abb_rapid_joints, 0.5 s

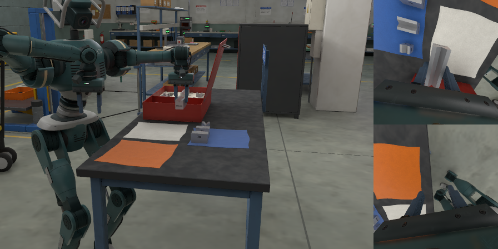R joints 122 47 -112 127 -71 79 -56, 345 -162 161, 0 0 -100, -76 -65 0, 59. L joints 90 58 -82 108 93 -97 -10, 438 267 146, 1 -1 -100, -86 -51 0, 36. Torso joints 383. Base. Camera 1499 -964 503, -62 74 -28, 77 64 1
T_ROB_R: MoveAbsJ [121.9,46.6,-112.4,126.9,-71.4,78.9,-56.1], vmax, fine, tool0;
T_ROB_R: g_MoveTo 59.0;
T_ROB_L: MoveAbsJ [90.3,58.3,-81.8,108.1,92.7,-97.4,-9.7], vmax, fine, tool0;
T_ROB_L: g_MoveTo 35.8;
Set_torso [382.9];
Set_base [0.0,0.0,0.0];

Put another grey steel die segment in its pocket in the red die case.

T_ROB_R: MoveAbsJ [121.9,46.7,-112.5,127.1,-71.5,78.9,-56.0], vmax, fine, tool0;
T_ROB_L: MoveAbsJ [91.8,74.5,-77.7,117.6,96.8,-101.4,-15.8], vmax, fine, tool0;
T_ROB_L: g_MoveTo 0.1;
Set_base [0.1,0.1,0.0];
